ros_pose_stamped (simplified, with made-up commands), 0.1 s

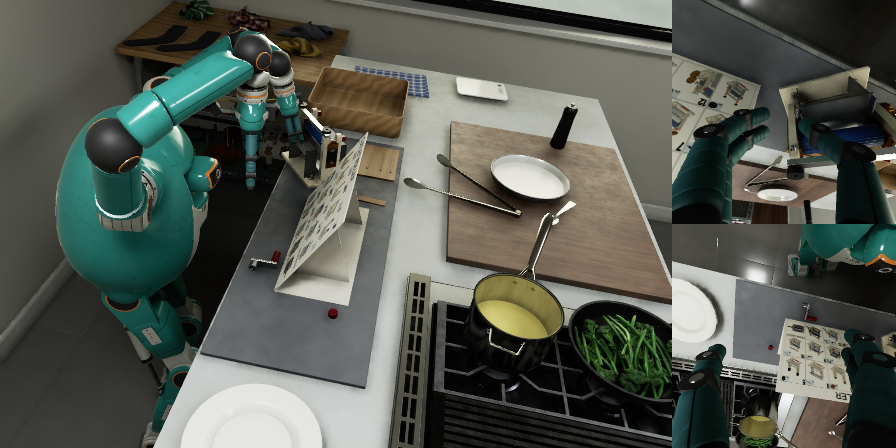R 278 -264 405, 0 0 -100, 0 100 0, 126, tips 0 -75 146, 12 74 147, -12 74 147. L 404 202 197, 28 2 -96, -7 100 0, 32, tips 0 25 145, 12 -23 147, -12 -24 147. Base. Camera 289 -1304 1078, 14 77 -62, 99 -9 10
right_pose: {position: {x: 0.2778, y: -0.2638, z: 0.4053}, orientation: {x: 0.001, y: 1.000, z: 0.001, w: 0.001}}
right_gripper: {position: 0.1261}
right_thumb: {thumb_x: 0.0000, thumb_y: -0.0749, thumb_z: 0.1456}
right_index: {index_x: 0.0115, index_y: 0.0736, index_z: 0.1467}
right_middle: {middle_x: -0.0115, middle_y: 0.0736, middle_z: 0.1467}
left_pose: {position: {x: 0.4039, y: 0.2022, z: 0.1973}, orientation: {x: -0.036, y: 0.990, z: 0.003, w: 0.140}}
left_gripper: {position: 0.0317}
left_thumb: {thumb_x: 0.0000, thumb_y: 0.0251, thumb_z: 0.1454}
left_index: {index_x: 0.0115, index_y: -0.0235, index_z: 0.1465}
left_middle: {middle_x: -0.0115, middle_y: -0.0239, middle_z: 0.1465}
base: {forward: 0.0000, left: 0.0000, turn_left: 0.000}

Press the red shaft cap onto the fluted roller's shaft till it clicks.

right_pose: {position: {x: 0.2776, y: -0.2650, z: 0.4051}, orientation: {x: 0.001, y: 1.000, z: 0.002, w: 0.001}}
left_pose: {position: {x: 0.4038, y: 0.2016, z: 0.1975}, orientation: {x: -0.036, y: 0.990, z: 0.004, w: 0.140}}
left_gripper: {position: 0.0321}
left_thumb: {thumb_x: 0.0000, thumb_y: 0.0251, thumb_z: 0.1447}
left_index: {index_x: 0.0115, index_y: -0.0238, index_z: 0.1466}
left_middle: {middle_x: -0.0115, middle_y: -0.0242, middle_z: 0.1466}
base: {forward: -0.0068, left: -0.0249, turn_left: 0.015}
